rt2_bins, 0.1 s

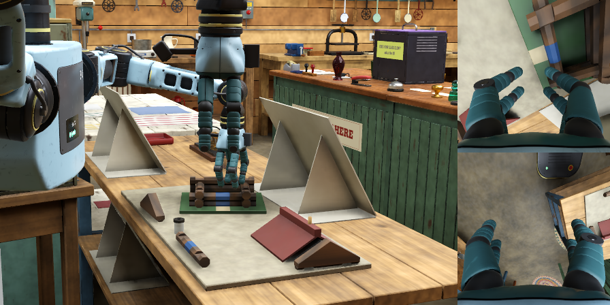R 376 -257 348, 0 0 -100, 0 100 0, 112, tips 19 -66 131, 19 66 131, -19 66 131, -19 -66 131. L 401 478 100, 0 0 -100, 33 94 0, 32, tips 19 24 131, 19 -25 131, -19 -24 131, -19 25 131. Base. Camera 384 -1210 516, 1 98 -20, 100 0 1

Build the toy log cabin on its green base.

0 128 128 128 128 128 128 0 128 128 128 128 128 128 128 128 128 128 128 128 124 111 128 128 128 114 180 128 128 128 128 128 128 128 128 128 128 128 128 128 128 128
